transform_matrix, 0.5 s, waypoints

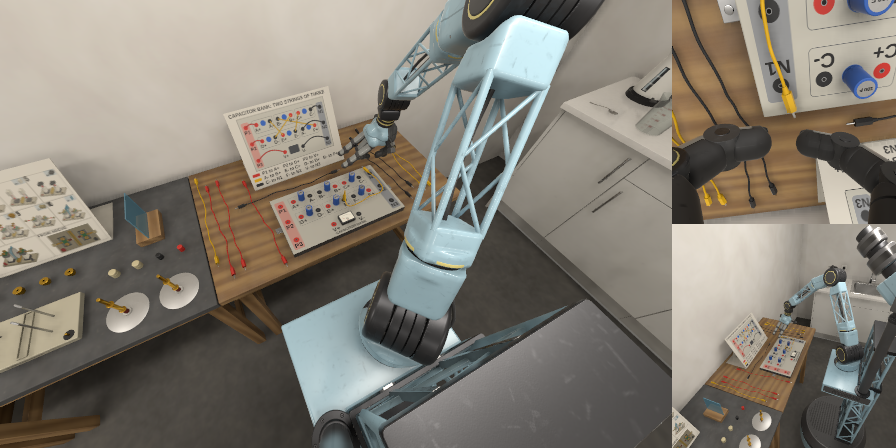R 649 -290 112, 19 4 -98, 16 99 7, 19, tips 0 -22 158, 30 125 157, 0 20 160, -30 122 159. Base. Camera 5 172 789, 51 -24 -83, -43 -90 0
matrix: -0.969 0.157 0.190 0.649 0.167 0.985 0.037 -0.290 -0.181 0.067 -0.981 0.112; gripper: 0.019; thumb: 0.000 -0.022 0.158; index: 0.030 0.125 0.157; middle: 0.000 0.020 0.160; ring: -0.030 0.122 0.159
base: 0.000 0.000 0.000

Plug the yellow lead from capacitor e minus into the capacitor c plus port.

matrix: -0.975 0.096 0.203 0.657 0.106 0.993 0.041 -0.289 -0.197 0.062 -0.978 0.099; index: 0.030 0.124 0.156; middle: 0.000 0.021 0.160; ring: -0.030 0.126 0.156
base: 0.000 0.000 -0.001
